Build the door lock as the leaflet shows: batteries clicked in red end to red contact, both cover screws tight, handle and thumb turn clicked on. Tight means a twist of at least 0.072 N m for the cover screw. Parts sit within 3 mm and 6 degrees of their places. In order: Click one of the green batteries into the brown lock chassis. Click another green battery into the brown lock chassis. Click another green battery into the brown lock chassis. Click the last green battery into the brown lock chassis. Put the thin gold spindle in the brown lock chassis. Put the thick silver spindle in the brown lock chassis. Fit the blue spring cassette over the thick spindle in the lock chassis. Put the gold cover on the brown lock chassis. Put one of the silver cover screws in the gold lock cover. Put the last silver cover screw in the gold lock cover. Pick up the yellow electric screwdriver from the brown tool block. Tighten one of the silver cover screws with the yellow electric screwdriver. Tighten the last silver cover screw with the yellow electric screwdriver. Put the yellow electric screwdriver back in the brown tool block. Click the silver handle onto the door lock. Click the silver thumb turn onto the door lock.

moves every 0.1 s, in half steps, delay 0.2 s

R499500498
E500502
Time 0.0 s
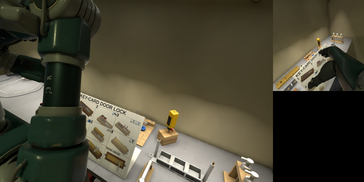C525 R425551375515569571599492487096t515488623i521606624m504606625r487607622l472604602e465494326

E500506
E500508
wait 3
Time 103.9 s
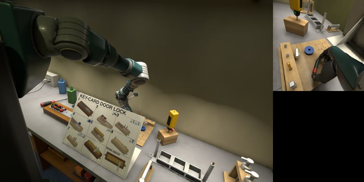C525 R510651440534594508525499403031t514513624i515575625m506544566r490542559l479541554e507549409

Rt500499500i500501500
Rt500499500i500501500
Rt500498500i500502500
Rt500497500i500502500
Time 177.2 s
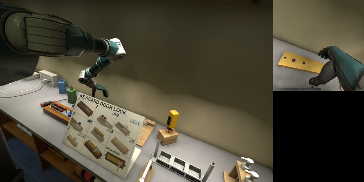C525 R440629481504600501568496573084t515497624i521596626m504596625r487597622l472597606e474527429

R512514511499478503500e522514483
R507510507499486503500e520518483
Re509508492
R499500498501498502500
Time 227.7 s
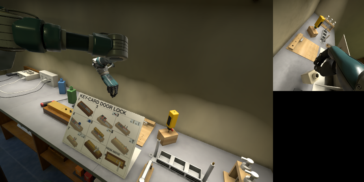C525 R467601448501600501581500441000t515539624i524553625m506555625r490541560l479541554e478519396

R387500516500540503500e451490574
R387500516500540500500e449494567
R389500514500538500500e447506560
R387500516500538503500e448516553
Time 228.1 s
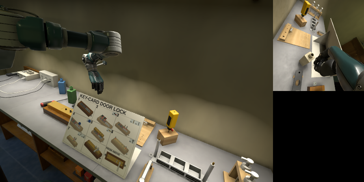C525 R441600451500600501558500418000t515539624i524553626m506555625r490541560l479541554e466518415

R389502514500538503500e449524546
R389500514500538503500e451524542
R389500514500538503500
R389500514500538500500
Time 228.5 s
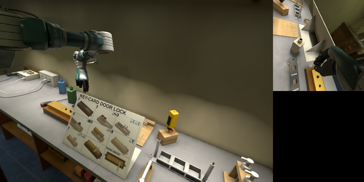C525 R420600454500600500536500407000t515539624i524553626m506555625r490541560l479541554e458520423

R390500516501538501500
R392502514501538501500
R392500514501538501500
R390500513501536501500
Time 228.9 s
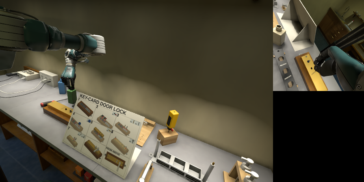C525 R397600458500600500508500400000t515539624i524553626m506555625r490541560l479541554e446525432

R394504514501536501500e446532518
R401512512501538501500
R414524511501538501500
R427534509501538501500e463556496
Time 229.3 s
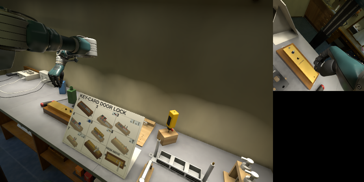C525 R374600461500600500480500402000t515539624i524553626m506555625r490541560l479541554e434531437

R446554505501538501500e475578480
R466572501501536501500e483576474
R484584499501534501500e492568471
R497584497501530501500e499556472
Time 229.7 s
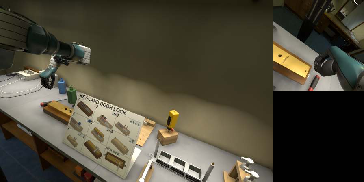C525 R358608463499600499452499412000t515539624i524553626m506555625r490541560l479541554e426542436

R503568497501522499500
R501546496501516499500
R499522499
R499506499501502501500
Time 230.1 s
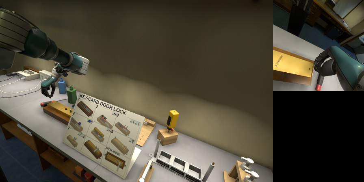C525 R356626463500600499433499426000t515539624i524553626m506555625r490541560l479541554e424555430

hold
hold
R501512501497500500500
R504524504494500500500
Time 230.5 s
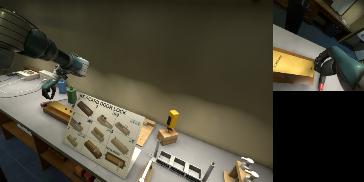C525 R356628463499600500431499427000t515539624i524553626m506555625r490541560l479541554e424556430

R503526503494500500500
R500520500
R497510497
R499502499
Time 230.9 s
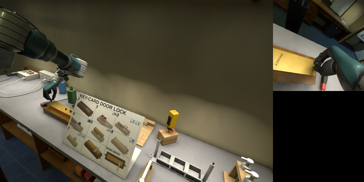C525 R357632464498600497431496428000t515539624i524553626m506555625r490541560l479541554e421557429

hold
R499500499
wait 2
R499502499
R499504499
hold
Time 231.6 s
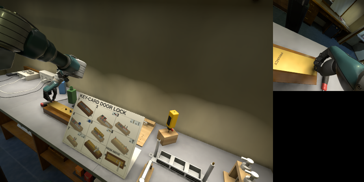C525 R356633464498600496431496428000t515539624i524553626m506555625r490541560l479541554e420558429

R500502497
R500504497
R499504499
R499504499
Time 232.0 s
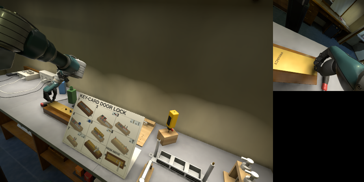C525 R356634464498600496431496428000t515539624i524553626m506555625r490541560l479541554e420558429

R499500499
hold
hold
hold
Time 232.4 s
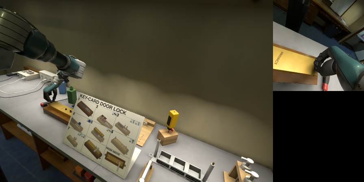C525 R356634464498600496431496428000t515539624i524553626m506555625r490541560l479541554e420558429

hold
hold
R498494496
R497490494
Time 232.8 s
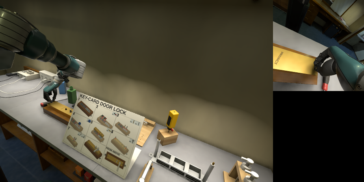C525 R356634464498600496431496428000t515539624i524553626m506555625r490541560l479541554e420558429

hold
hold
hold
hold
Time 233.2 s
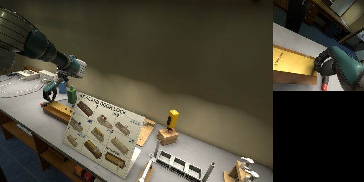C525 R356633464498600497431496428000t515539624i524553626m506555625r490541560l479541554e421558429

R499500499
R499502499499500499500
R499504499
R499504499
R499500499
hold
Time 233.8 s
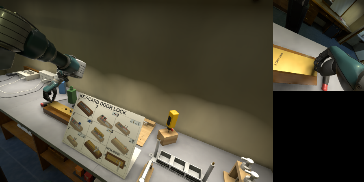C525 R356633464499600496431496428000t515539624i524553626m506555625r490541560l479541554e420558429

hold
hold
hold
hold
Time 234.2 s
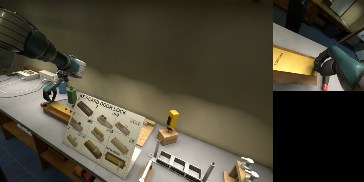C525 R356633464499600496431496428000t515539624i524553626m506555625r490541560l479541554e420558429

R503498500501500501500
R506496503
R503498503
hold
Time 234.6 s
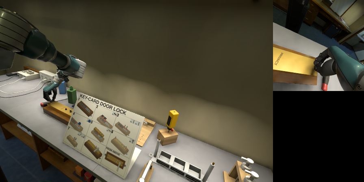C525 R357633464498600496431496428000t515539624i524553626m506555625r490541560l479541554e420558429

hold
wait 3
R499502499
R499504499
R499504499
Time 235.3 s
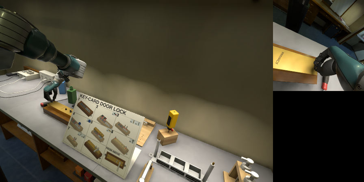C525 R357633465498600496431496428000t515539624i524553626m506555625r490541560l479541554e420558429

R500504497
R500504497
R499504499
hold
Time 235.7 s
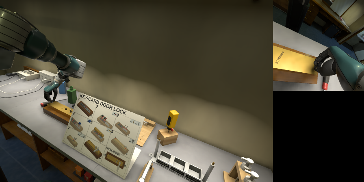C525 R357634465498600496431496428000t515539624i524553626m506555625r490541560l479541554e420558429

R499504499
hold
hold
hold
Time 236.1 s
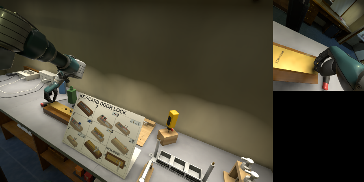C525 R357635465498600496431496428000t515539624i524553626m506555625r490541560l479541554e419559429

Rt500502499m500499499
Rt500501500i500499500m500499500
Rt500499500i500501500m500501500
Rt500498500i500502500m500502500
Rt500498500i500503500m500503500
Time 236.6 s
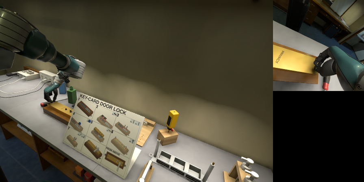C525 R357635465498600496431496428001t515539624i524553626m506555625r490541560l479541554e419559429

Rt500497500i500504500m500503500
Rt500497500i500504500m500504500
Rt500497500i500505500m500502500r500500502l500500502
Rr500499504l500498503
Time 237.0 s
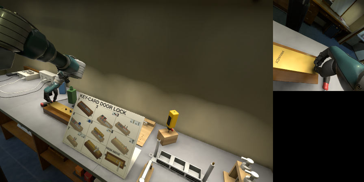C525 R357635465498600496431496428006t515536624i524556626m506558625r490541560l479541554e419559429

Ri499502500r500499504
Ri499500500r500499503l500499503
Rr500500502
hold
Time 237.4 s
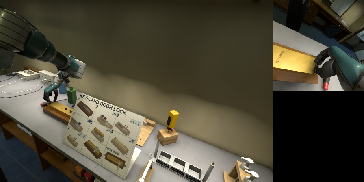C525 R357635465498600496431496428012t515534624i524561626m506560625r490540564l479539557e419559429

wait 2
R497498497
R499488499
R500476500
R499472499
R499478499
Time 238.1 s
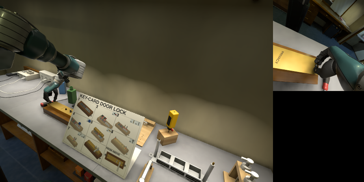C525 R357634465498600496431496428012t515534624i523560626m506560625r490540566l479539559e420558429

R499488499
hold
hold
hold
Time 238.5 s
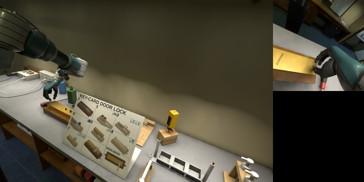C525 R357630465498600496431496428012t515534624i523560626m506560625r490540566l479539559e422556430

Rt500495501i501507502m500503501r500500501
Rt500481503i500521503m500515503r499499514l501498505
Rt500467501i499532501m499529503r498510539l501500526
Rt500463498i498532498m498532501r496544553l497524546
Rt500472496i497525496m498529498r498560540l492559538
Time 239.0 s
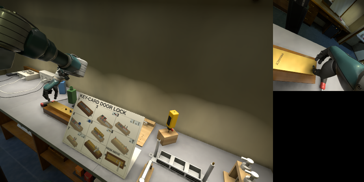C525 R357630465498600496431496428035t515522627i524575628m506569627r490538575l479537563e422556430

Rm499518497r499549515l492562515
Rm499510497r501524501l496537498
Rm500504499r500513498l500513495
R503496497500498500500t500502501i500498501m500498500r500501498l501493503
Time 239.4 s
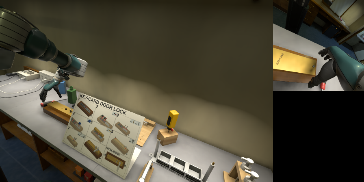C525 R357630465498600496431496428096t515488623i521604625m504604626r487599623l471599605e422556430

R518488495500492500500t500508501i500492500m500491500r500492499l501492503
R538476494501484499500t500511501i500489500m500488500r500490499l500491504
R561464493500476500500t500513501i500489500m500488500r500488500l500498501
R577454490500468500500i500496500m500495500r500495500l500498501
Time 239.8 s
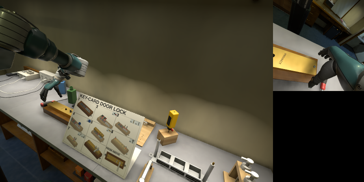C525 R360628464499600496434496425091t515492624i521597626m504599625r487597622l472593608e423556430

R586450489500466500500i500495500m500495500r500495500
R589448489500464500500t500503498m500496500
R589446489499464501500t500498500l500499500
R587446488499464501500t500499500
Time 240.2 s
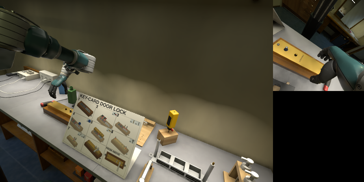C525 R380617462499600497457497410069t515504625i521588625m504589625r487589622l472590609e437547429

R589446489500464500500t500501500
R589446489500464500500t501507500i500498500m500499500
R589448489500462500500t500499500i501500500e546436491
R590452488500462500500t500499500e544416494
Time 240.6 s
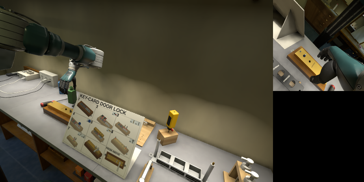C525 R397606460498600498480498402068t515505625i521587625m504588625r487588621l472590609e446540427

R591456486499464499500t500499500i500501500e541414488
R593462482499464499500e540428477
R593470479500464500500e540436471
R595476476500464500500e538440467
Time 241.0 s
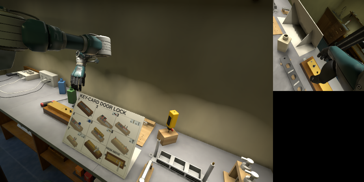C525 R417597458499600498508498400067t515505625i521587625m504587625r487588621l472590609e456524424

R595482474500464500500
R597488472501464499500
R598496468500464497500
R598498468499464499500
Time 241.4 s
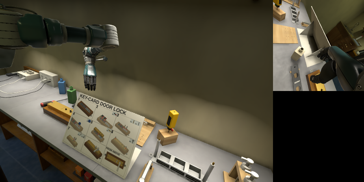C525 R439592452498600499535499406067t515505625i521587625m504587625r487588621l472590609e466512416

R598498468500462500500
R598498468500462500500
R596498466500464500500
R596500466501464499500
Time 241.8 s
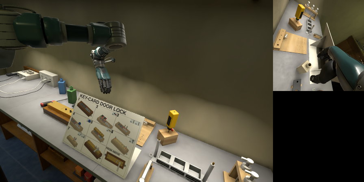C525 R461592446498600499560500420067t515505625i521587625m504587625r487588621l472590609e475508403

R598498468501464499500
R598498468500464500500
R598498468500464500500e522510414
R596500466501464499500e518518416
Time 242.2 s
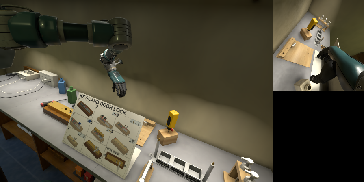C525 R486592438498600499582501442067t515506625i521587625m504587625r487588621l472590609e483505383

R596498466501464499500e514518415
R598498468501464499500e509520416
R598500468501464499500e503514426
R599498466501464499500
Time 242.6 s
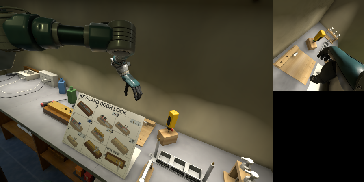C525 R505592432499600499593501463067t515506625i521587625m504587625r487588621l472590609e486508369

R598496468501464499500
R598498468501464499500
R598498468503462500500
R598498468503462500500
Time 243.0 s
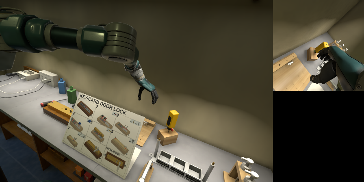C525 R530592424499600499600501494067t515506625i521587625m504587625r487588621l472590609e486510351

R598496468501464501500
R596496469500466500500
R590496474501468499500
R578496477504470498500
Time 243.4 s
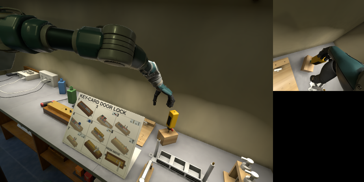C525 R549592418498600499598502518067t515506625i521587625m504587625r487588621l472590609e485511347

R559494481504478498500
R539492487503486497500
R517494496
hold
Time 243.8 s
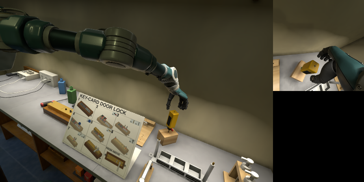C525 R566592413499600500592501538067t515506625i521587625m504587625r487588621l472590609e486513351

R494498500501500499500
hold
R494500497
R490516502e504500520
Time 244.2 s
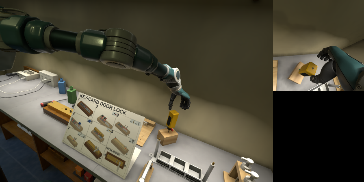C525 R567592413500600500592500539067t515506625i521587625m504587625r487588621l472590609e486514351

R488532508499502499500e501508525
R488542510e503516532
R486550506500502500500
R489544503
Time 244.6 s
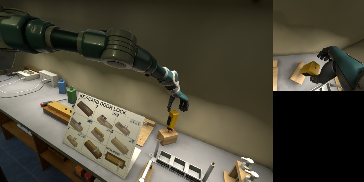C525 R566597414500600500592500538067t515506625i521587625m504587625r487588621l472590609e486514354

R493538499
R493530499
R493524499
R493512499
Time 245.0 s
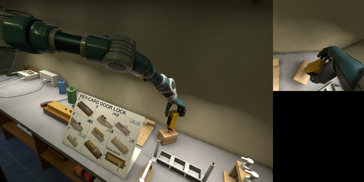C525 R565607415500600500593501538067t515506625i521587625m504587625r487588621l472590609e486518359

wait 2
Rt500501500i500497500m500497500r500497500l500496500
Rt500503500i500495500m500495500r500495500l500493500
Ri500495500m500495500r500495500l500494500
Rt500503500i500495500m500495500r500495500l500494500
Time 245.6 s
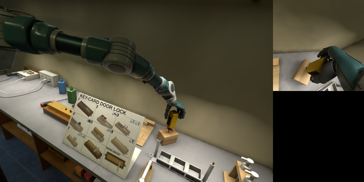C525 R565610415500600500593500538066t515506625i521587625m504586625r487587621l472588609e486520361

Rt500503500i500495500m500495500r500495500l500494500
Rt500503500i500495500m500495500r500495500l500494500
Rt500504500i500495500m500495500r500495500l500494500
Rt500504500i500495500m500495500r500495500l500494500
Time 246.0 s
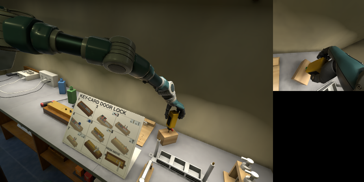C525 R565610415500600500593500538054t515510625i521579625m504579625r488580622l472578609e486520361

Rt500504500i500495500m500495500r500495500l500494500
Rt500505500i500495500m500495500r500495500l500494500
Rt500505500i500495500m500495500r500495500l500495500
Rt500506500i500495500m500495500r500495500l500495500
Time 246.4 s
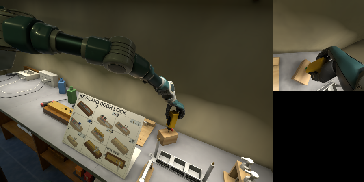C525 R565610415500600500593500538043t515514625i521573625m504572625r488574622l472571609e486520361

Rt500507499i500497499m500498499r500494500l500499500
Rt501520496i500492498m500496498r500496500
Rt502532491i500486496m500493497r500496499
Rt502534489i500484495m500492497r500495498
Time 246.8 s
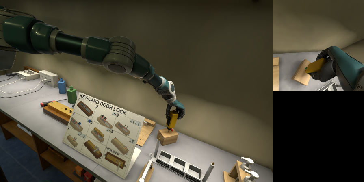C525 R565610415500600500593500538039t515516625i521570626m504570626r487569622l472566609e486520361

Rt502534490i499481495m500489497l500499500
Rl500498500
Rt501533490
R491496498r501496499
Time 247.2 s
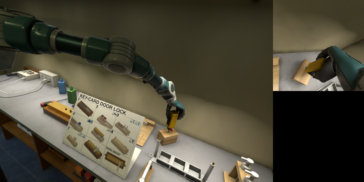C525 R565610415500600500593500538036t516519624i520570625m504570625r487569622l472566609e486520361

R490494499
R490494499
hold
Rt500534489
